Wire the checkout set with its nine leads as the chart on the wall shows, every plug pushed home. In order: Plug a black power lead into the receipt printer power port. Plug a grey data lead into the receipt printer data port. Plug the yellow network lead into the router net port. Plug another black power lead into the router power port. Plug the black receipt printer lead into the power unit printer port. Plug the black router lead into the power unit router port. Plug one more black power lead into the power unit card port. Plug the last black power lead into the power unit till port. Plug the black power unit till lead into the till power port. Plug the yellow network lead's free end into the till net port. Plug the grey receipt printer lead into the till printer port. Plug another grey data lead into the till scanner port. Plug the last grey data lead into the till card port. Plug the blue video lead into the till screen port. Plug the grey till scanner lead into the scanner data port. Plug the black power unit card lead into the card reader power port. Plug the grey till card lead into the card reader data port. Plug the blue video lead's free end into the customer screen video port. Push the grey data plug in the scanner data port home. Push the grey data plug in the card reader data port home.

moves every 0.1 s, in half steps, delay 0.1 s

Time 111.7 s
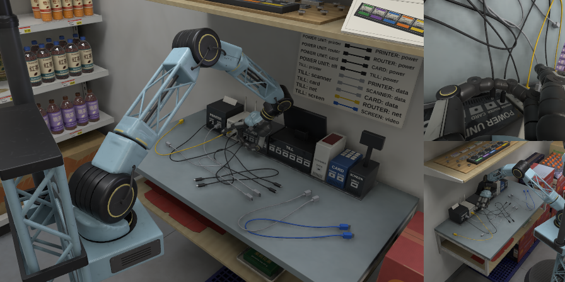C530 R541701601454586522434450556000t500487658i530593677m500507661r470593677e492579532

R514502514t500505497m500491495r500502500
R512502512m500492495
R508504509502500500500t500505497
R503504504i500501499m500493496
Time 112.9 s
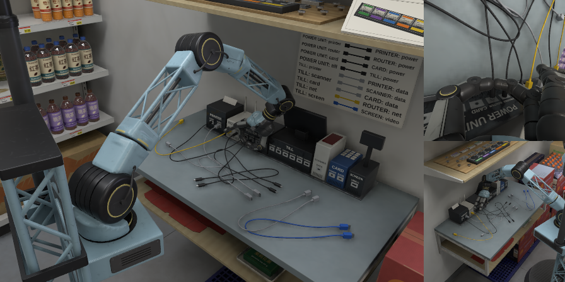C530 R544702605455586524434450556000t500486659i530595676m500507661r470595676e494582533

R505498505
R508498509
R509498509502500500500
R509496507506500499500
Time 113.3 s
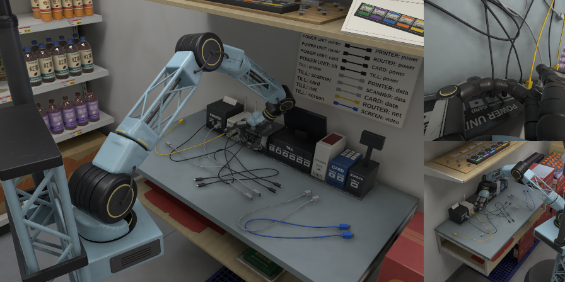C530 R544702605455586524434450556000t500486659i530594676m500507661r470594676e494582533

R509492507510498498500
R509492509510498498500
R508492509508498499500
hold
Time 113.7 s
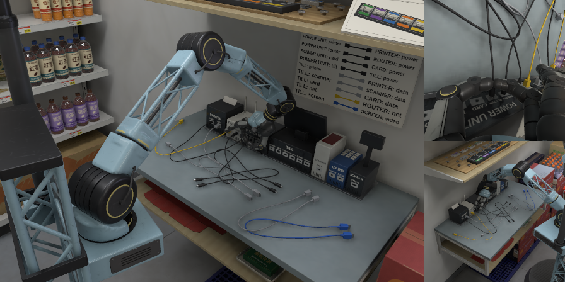C530 R544702605455585528433447553000t500486659i530594676m500507661r470594676e495581531

R508494511
hold
hold
R505496505
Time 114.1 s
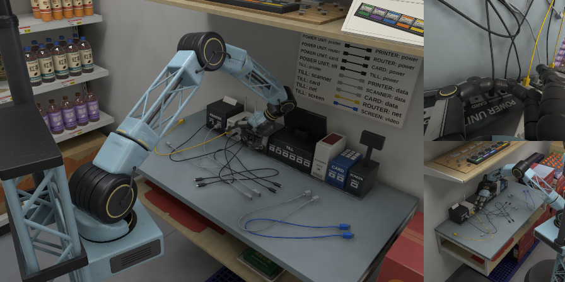C530 R545701606455585529433447552000t500486659i530594676m500507661r470594676e496581531

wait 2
R503498504t500504498m500494497
R500498500500500498500t500501500m500499500
R497498496t500499500m500501500
R495498497
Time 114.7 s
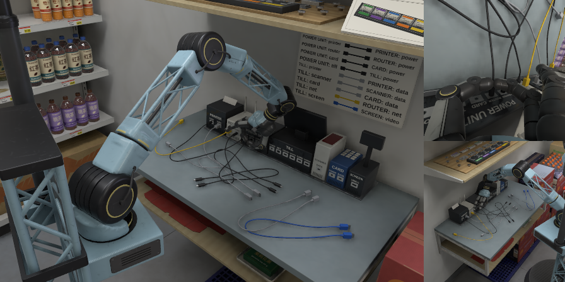C530 R545701606456585529433447552000t500486660i530594676m500507661r470594676e495580530

R495496495498498498500t500498500m500502500
R497494494497500496500t500497499i500507497m500504499r500507497
R501488494t500494499i500513493m500508499r500513494
R507482491500500498500t500492498i500520489m500510499r500517491
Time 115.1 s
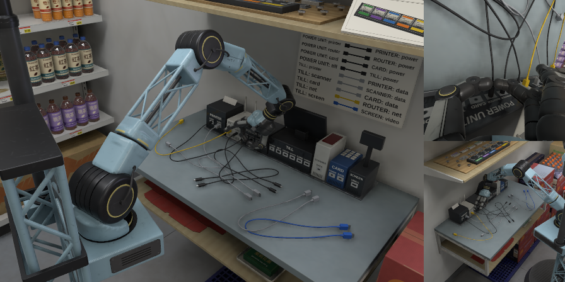C530 R544700605457586528432449553002t500484660i530596676m500509661r470596675e494579530

R510470484498498498500t500491499i500519488m500510500r500516490
R513460480498502500500t500495500i500516489m500507500r500516489
R515460479503514504500t500498500i500510492r500512491
R515468477506528509500t500501500i500506495r500508493
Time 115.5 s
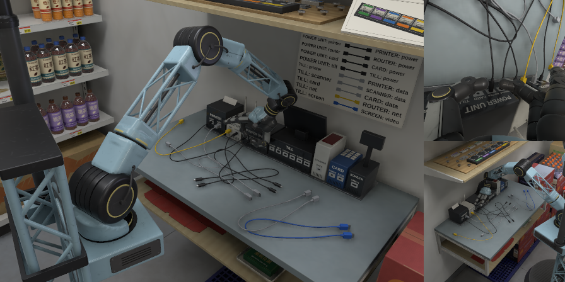C530 R546694602458586528432450553021t500476658i530618663m500520660r470616664e493575527

R509480478506542513500t500501500r500503497e495468468
R501492480508552515500i500502498r500504496e491466469
R493500481508554515500r500503497e486462466
R491504479510556515500e484460464
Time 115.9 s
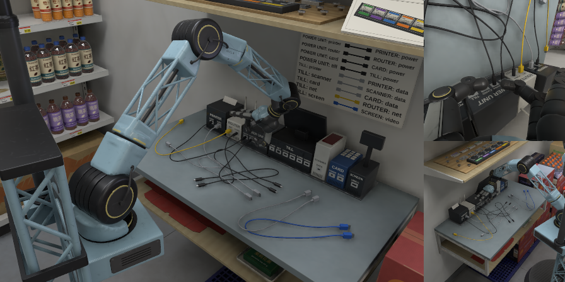C530 R548690598462580546459441569022t500476658i530623658m500522660r470621661e491566519

R487506480510556513500i500503497r500503497
R485508480508556511500r500503497
R481508481506556509500r500503497
R477508481504556510500
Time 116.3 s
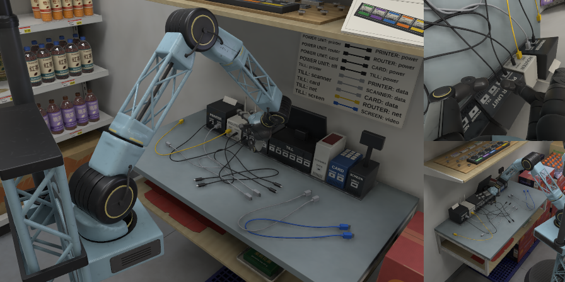C530 R545691594478574564496434575022t500476658i530622659m500522660r470619662e487558511

R472508480502556510500r500503497e458464478
R470508478500556510500r500503497e453466483
R468508479498556512500
R464508479496556515500r500505496
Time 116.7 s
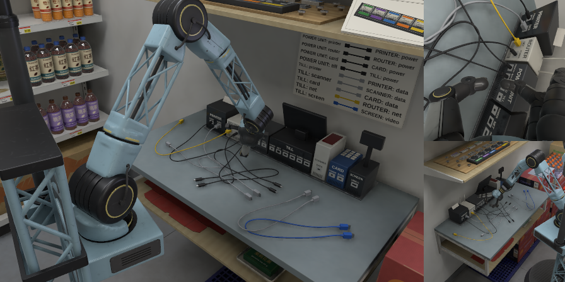C530 R541693590498573569528434570022t500476658i530622659m500522660r470616664e480552508

R462508478494554515500r500506495
R460506476495552517500
R458504476495552521500r500505496
R456504477496552525500r500505496
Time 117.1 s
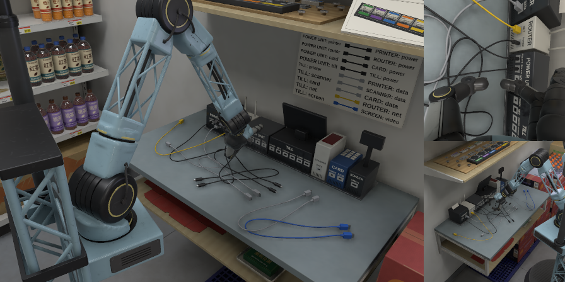C530 R534695585516575564562442553022t500476658i530622659m500522660r470619662e470546505

R454502477496550527500r500505496
R453502473497548529500r500503497
R453500471499546533500
R453498471501544534500
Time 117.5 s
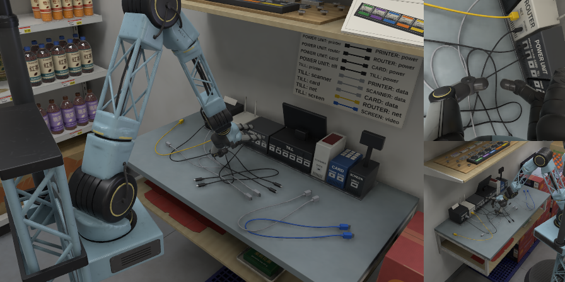C530 R524696579523581554587459525022t500476658i530622659m500522660r470623658e464542500

R459496474503538532500
R466496475504532528500e512488460
R468496477504530528500e512490462
R468494475504530528500e515490457
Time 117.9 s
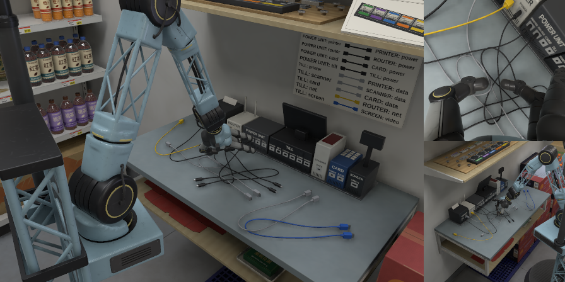C530 R515695573519584550598480496022t500476658i530622659m500522660r470624657e464539491

R471494472504532528500e515490455
R474496476502530526500e508492464
R479496481499526518500e500494476
R481498483498526514500e490494485
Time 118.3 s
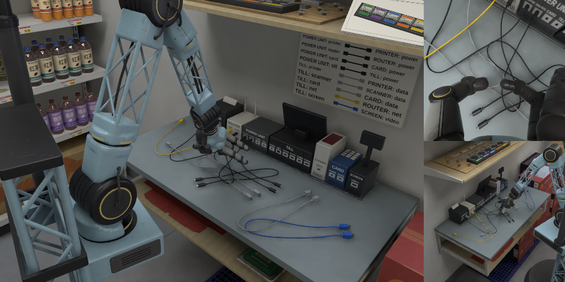C530 R509694568514586549596500473022t500476658i530622659m500522660r470625657e466536482

R483498482498526512500e477492496
R483500484498522511500e468494505
R486500490495518507500e469494511
R491502491495514505500e472496515
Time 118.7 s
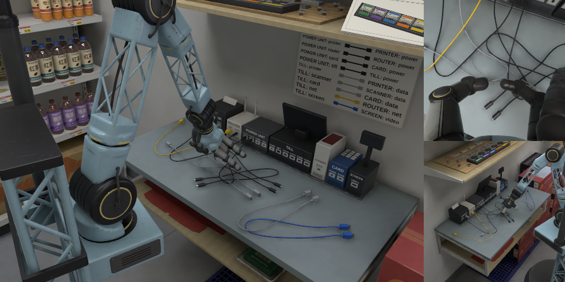C530 R505693564514588545589508456022t500476658i530622659m500522660r470625657e462535480

R495500493495514505500e470498515
R493500493494514503500e466498516
R493500493494514503500e466498518
R493502493496512503500e466498518
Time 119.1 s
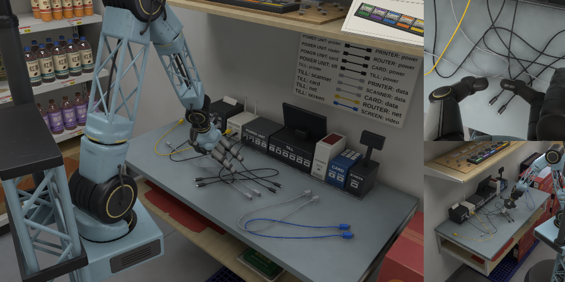C530 R503693562516591539583509445022t500476658i530622659m500522660r470625657e454534484

R493502493496512503500e466500518
R493500493494514503500e466500518
R493500495492514501500e467502520
R495502495492512501500
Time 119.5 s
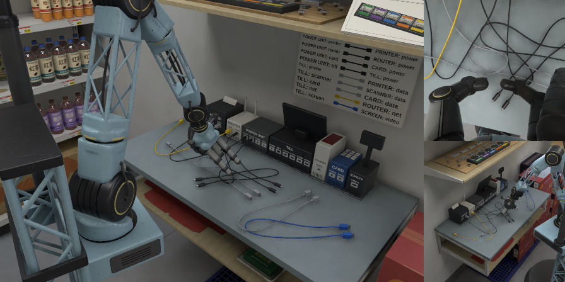C530 R501693561517592535577509437022t500476658i530622659m500522660r470625657e447534487

R495502495494512503500
R495502495494512503500
R493502495494512501500
R493502495492512501500
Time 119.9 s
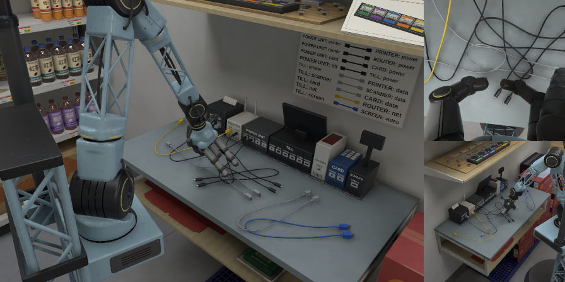C530 R501693560518594530572508431022t500476658i530622659m500522660r470625657e443534490

R493502493492512501500e474504516
R493502495492514503500e476506516
R491504493488520504500e468508525
R486506490483526505500e463512534
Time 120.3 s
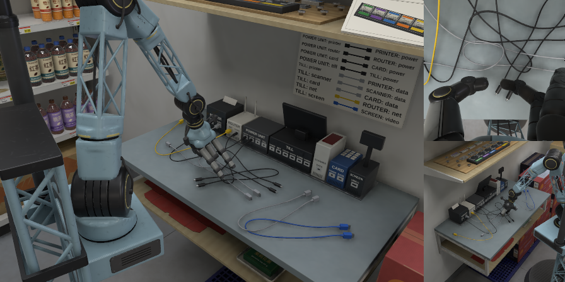C530 R499694558519595523565505424022t500476658i530622659m500522660r470625657e437535493

R486508486479530505500e460516543
R485510484475538510500e455526558
R481516483470542513500e455538574
R479522485470540513500e468544580
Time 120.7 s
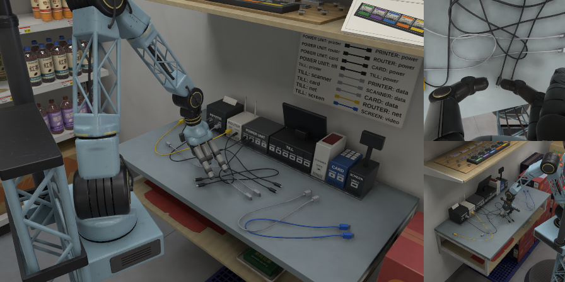C530 R496695555517598504546496411022t500476658i530622659m500522660r470625657e428539502

R482526487472534515500
R488528490480524511500
R493528493487514508500
R497518494
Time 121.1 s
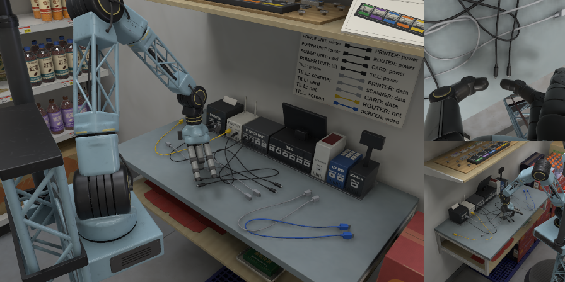C530 R492701551506598481522480405022t500476658i530622659m500522660r470625657e424549520

R500506498
hold
hold
R512506500
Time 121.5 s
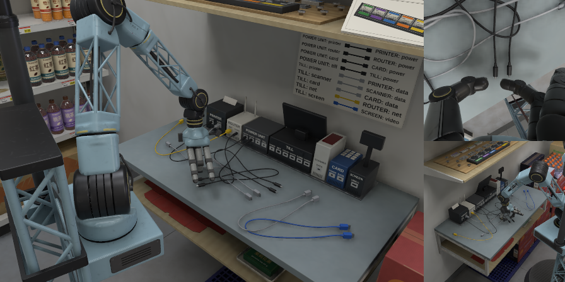C530 R491702551504598480521479405022t500476658i530622659m500522660r470625657e425549520

R524514500
R536522500
R542528497500498500500
R532536497500496500500
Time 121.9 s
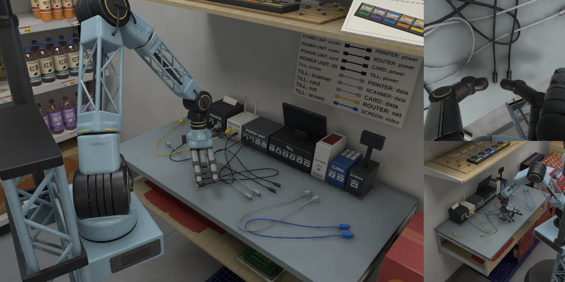C530 R496705551504598480522479405022t500476658i530622659m500522660r470625657e428552524

R514538496500496500500
R495528495502496500500
R487516494
R487508496500498500500
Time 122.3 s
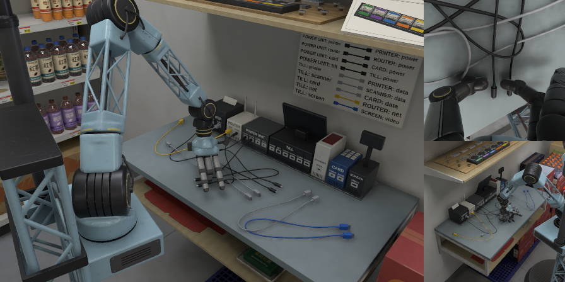C530 R500712551505598480524479405021t500477657i530622659m500522660r470625657e432555529

hold
hold
R497506496t500497502
Rt500500502i500502498m500498500
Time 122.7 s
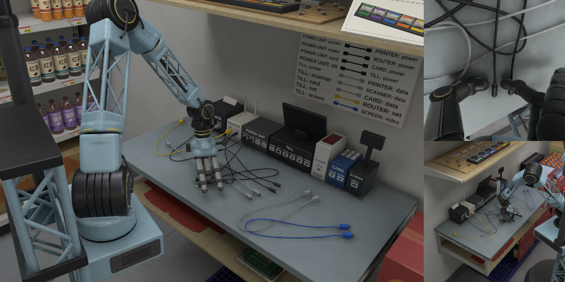C530 R499712550505598481525481405020t500478657i530622659m500522660r470625657e432555528

Rt500504501m500495500
Rm500495500
Rt500504501m500495500
Rt500503501m500495500
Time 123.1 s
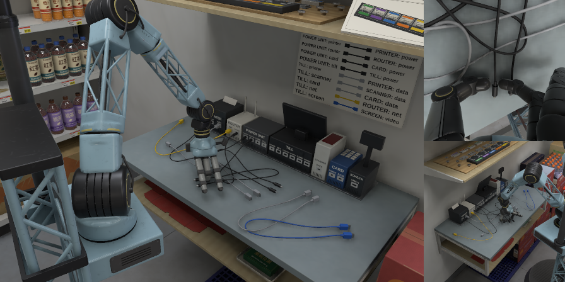C530 R498712550505598481525481405013t500481657i530622660m500517660r470625657e432555528

Rt500503501m500495500
Rt500503501m500495500
Rt500504501m500495500
Rt500504500m500495500
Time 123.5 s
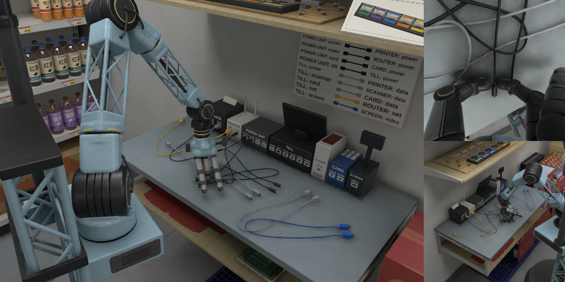C530 R498712550505598481525481405005t500484658i530621660m500512660r470625657e432555528

Rt500504500m500501500
R501504496t500504500m500502500
R501500496t500501499m500494497r500499501
R500494498i500501499r500496503
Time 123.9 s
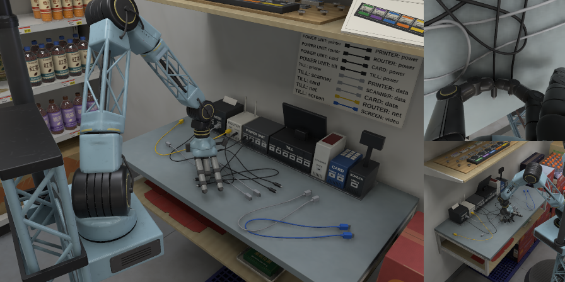C530 R498713550505598481525480405000t500488657i530621660m500511660r470624657e432555528

R498484500t500500499i500499500r500494505
R498476500t500503498r500494505
R500470498t500504498i500499500m500495498r500495504
R500468500m500494497r500495504
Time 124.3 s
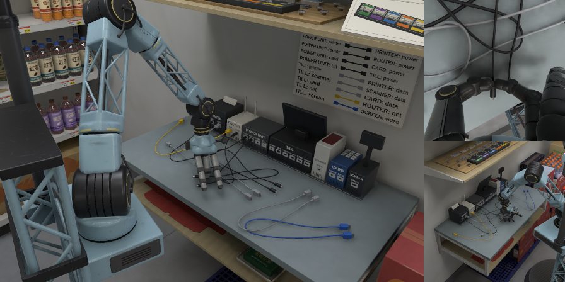C530 R498709550505598480525480405000t500486658i530616664m500508660r470619662e431553526

R500470500t500505497i500503498m500493496r500495503
R500476500
Rt500506496i500503497m500491495r500497502
R500496500i500501499r500498502
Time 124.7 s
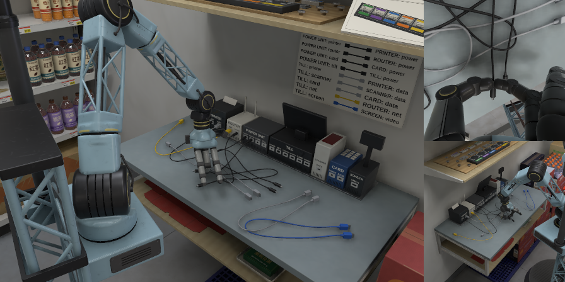C530 R498703550505598480525480405000t500487658i530616665m500508660r470613666e429550522

Rt500507496m500490494r500497502
hold
Rt500508495i500502498m500488493r500497502
R502498500r500498502
R505486503500494498500t500509495m500487493
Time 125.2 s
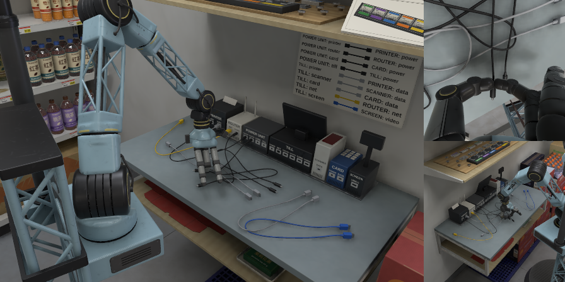C530 R498703550505598480525479405000t500487658i530613667m500508660r470610668e429550522

R510472511502484498500m500485491
R516470522502466498500i500505496m500484490
R525476532503452495500t500510494m500483489r500499500
R528484538503446495500i500505496
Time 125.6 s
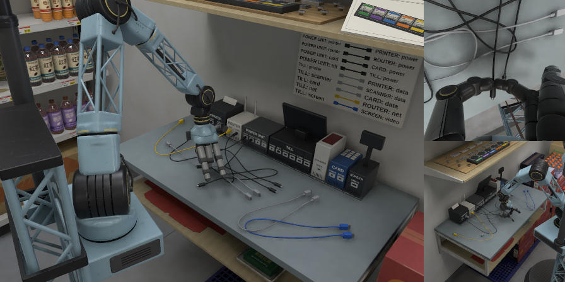C530 R500699552508598482537480409000t500487658i530610669m500508660r470608669e429548519

R526490536503442495500t500511493m500482488r500498501
R526494536503442495500
R524494535505442495500t500512493i500504497m500481487r500498501
R523494533505442493500
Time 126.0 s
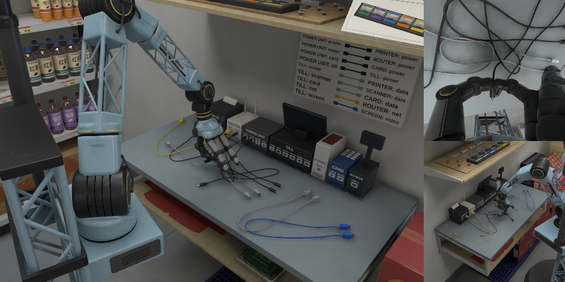C530 R507696562519598491574480436000t500487658i530609669m500508660r470606670e434545515

R523494529505442493500t500513492m500479486r500498501
R519494529505442495500
R519494527507442495500i500503498m500478485r500498501
R518494523507442495500t500514491m500477484r500497502
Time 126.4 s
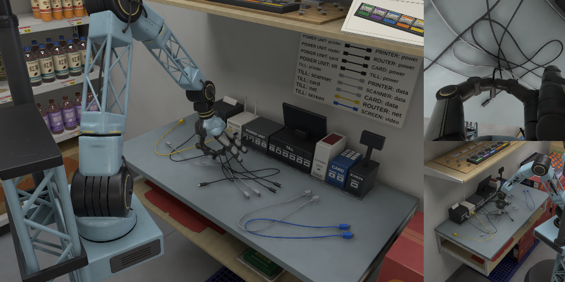C530 R512695569524597504594478473000t500487658i530609669m500508660r470604671e441543510

R518494521505444495500
R517494518505448495500t500515491i500501499m500476483r500497502
R515494516508452497500t500516490i500499500m500475482e540492473
R512496512508456497500e535496478
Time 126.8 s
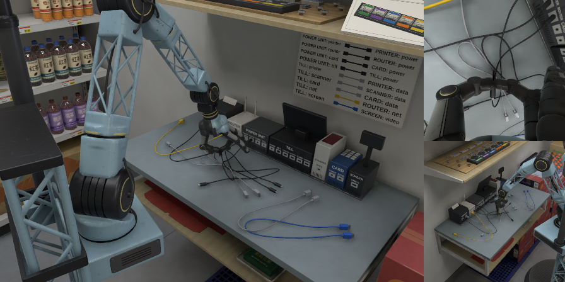C530 R516694574523596517596475512000t500487658i530610669m500508661r470601673e450541504

R512498512506456497500t500517489i500501499m500473480r500498501e537498480
R514496512504456497500e541498477
R514496512506458499500t500517488i500504497m500472479r500497501e545498477
R514498510506458499500e547500476
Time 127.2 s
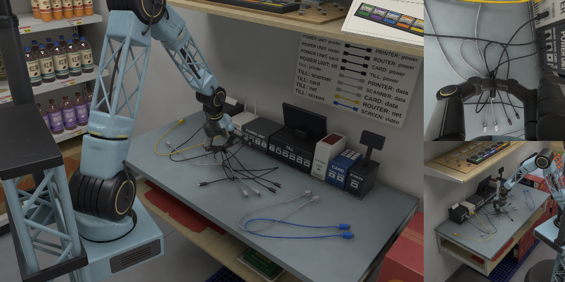C530 R518693576519595526588472539000t500487658i530605672m500508661r470600674e456540501

R514498510506456497500t500518487i500504498m500471477r500497501e547502478
R511498508506456497500e545504481
R511500508506458499500e544506485
R513500508506456499500e544510487
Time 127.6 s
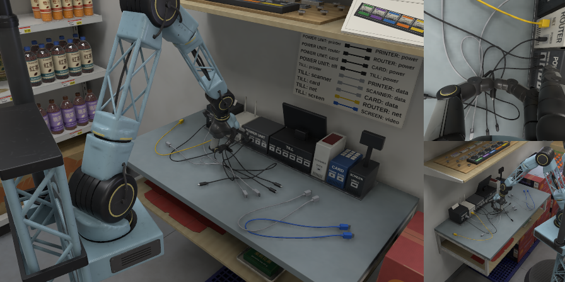C530 R520693579511593534570468563000t500487658i530607671m500508661r470596675e465541497

R516500510506454499500t500519487i500498501m500470477r500498501e552512484
R516500510506454499500e558514481
R520500509508450499500e564518482
R522502509508444499500i500497502
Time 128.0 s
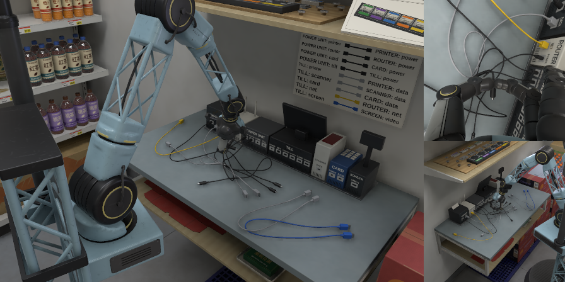C530 R523693581500592540545464582000t500487658i530606671m500508661r470595676e475543494

R524502510508442499500
R524502510508442499500
R526502512508442499500
R528502512508442499500
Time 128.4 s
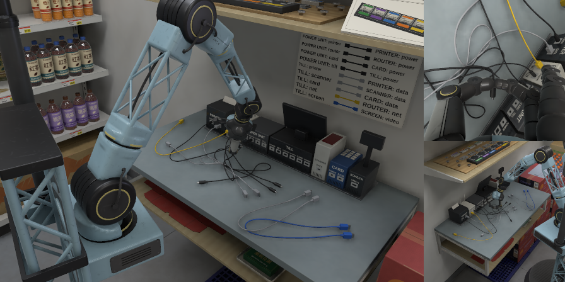C530 R527693584484590542507459591000t500487659i530604673m500508661r470595676e488548491

R531504513508442499500
R532504513508442499500
R537508516506442499500
R540512522506442499500e559562529
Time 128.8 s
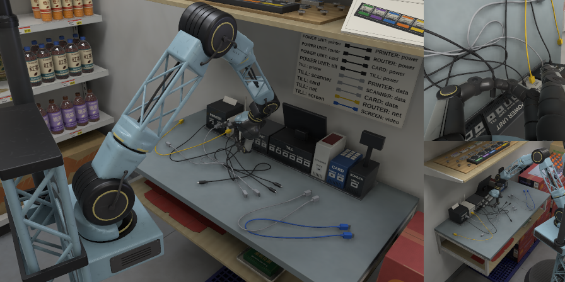C530 R533693586468588536467454583000t500487659i530603673m500508661r470595676e502557492

R543520528506448501500e556568536
R544528533506458501500
R535530531504474499500
R524528522502488500500
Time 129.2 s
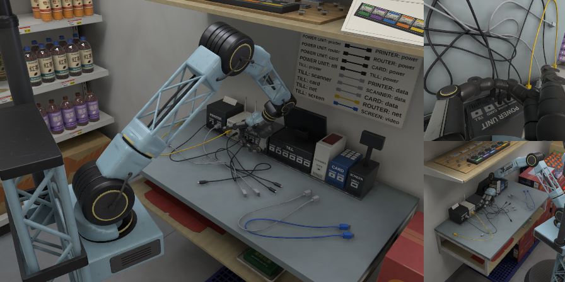C530 R542697592456586525439451562000t500487659i530603673m500508661r470595676e514572499

R512516512502496500500
hold
hold
hold
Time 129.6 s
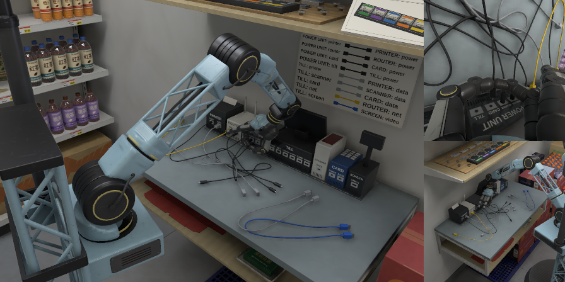C530 R546701595454586524435450557000t500487659i530603673m500508661r470595676e518578503

hold
R505500503t500518488i500501499m500472479
R507500505t500515490m500476483
R511502506t500513492i500500499m500479486
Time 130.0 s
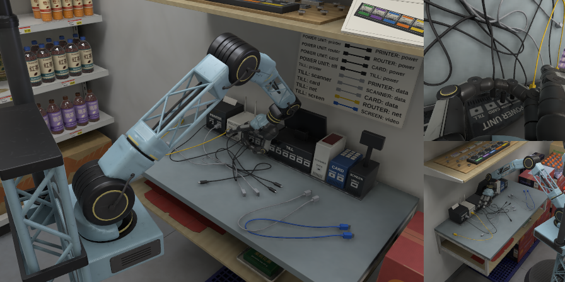C530 R546701595455586524435450558000t500487659i530603673m500508661r470595676e518578503

R513500508502500498500t500511493i500497501m500481488
R512500510t500510493i500496502m500483489
R509502509t500509494i500494503m500484490
R507504507m500485491
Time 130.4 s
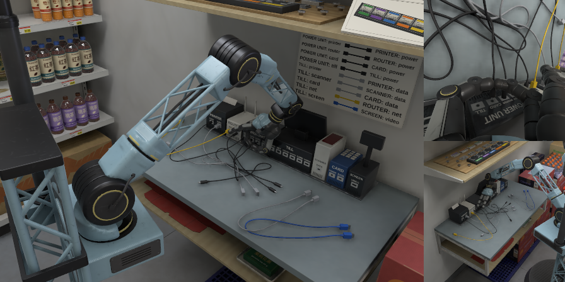C530 R548701597455586524435450557000t500487659i530601673m500508661r470595676e519580504

R503502506t500509495m500486492
R499502504t500508495i500497501
R501502504m500487492
R503502506
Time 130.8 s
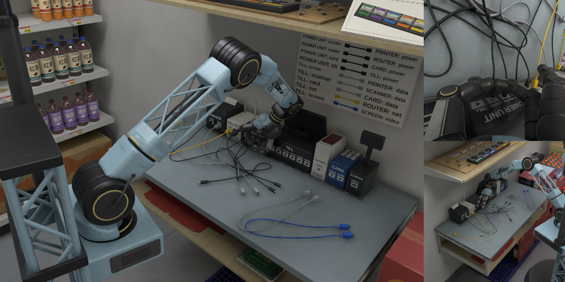C530 R549702598455586524435450557000t500487659i530596676m500507662r470595676e519581504

R505500505
hold
hold
hold
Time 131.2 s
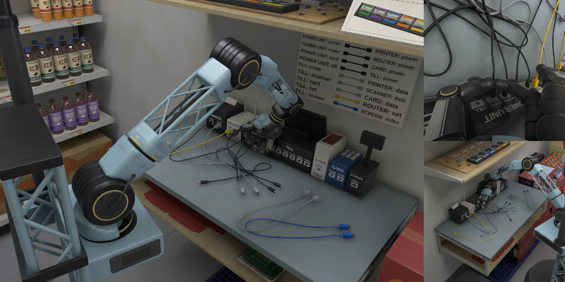C530 R550702598455586524435450557000t500487659i530595676m500507662r470595676e520582505

R505498505504500501500m500488492
R507496507515496504500
R509494509517496503500
hold
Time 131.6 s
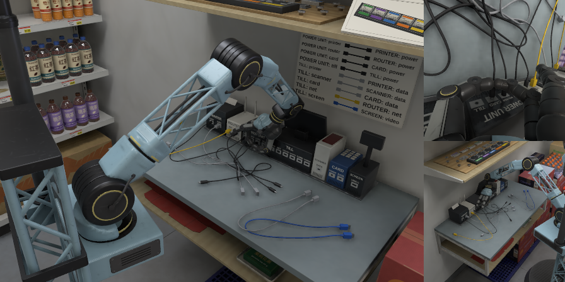C530 R550702599454584529435446553000t500487659i530595676m500507661r470595676e522582502

R508496509504500499500
hold
R509498509
hold
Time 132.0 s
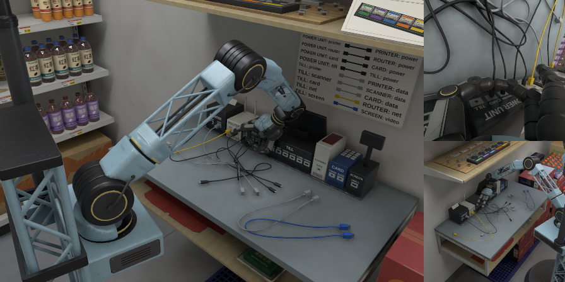C530 R550701599453583531435444551000t500487659i530595676m500507662r470595676e523583501

hold
hold
R505498505
hold
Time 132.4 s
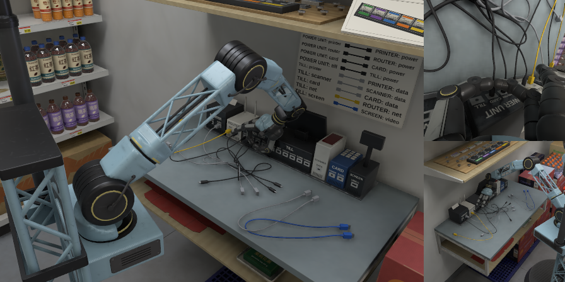C530 R551701600453583531435444552000t500487659i530595676m500508662r470595676e523583501

hold
R505498505
R505498507
R508498509
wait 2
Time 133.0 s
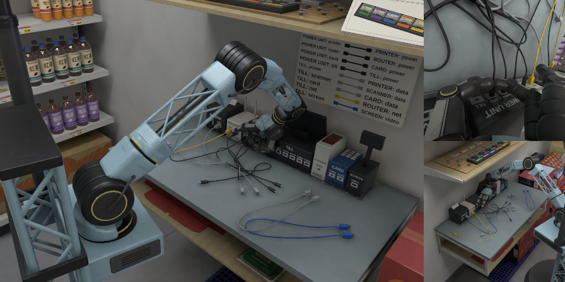C530 R551701600453583531435444551000t500487659i530595676m500508662r470595676e523583502

R510498511
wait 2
R505498505t500506496m500491494
R503498504500500498500t500502499m500497498
R500498500497500496500t500499500m500501500
R498498498497498496500
